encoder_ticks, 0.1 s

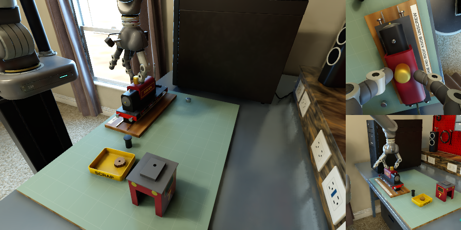R joints -8 13 22 115 -22 62 -152, 465 215 193, 0 0 -100, -98 19 0, 34, tips 0 -30 176, 30 125 157, 0 28 178, -30 122 159. Torso joints 772. Base. Camera 938 -273 456, -44 71 -55, 84 54 2
1954,2199,2295,3357,1792,2750,314,34,0,-30,176,30,125,157,0,28,178,-30,122,159,772,0,0,2048

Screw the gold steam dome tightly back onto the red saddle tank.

1956,2200,2298,3356,1791,2750,289,34,0,-30,176,30,124,157,0,28,178,-30,125,156,772,0,0,2048
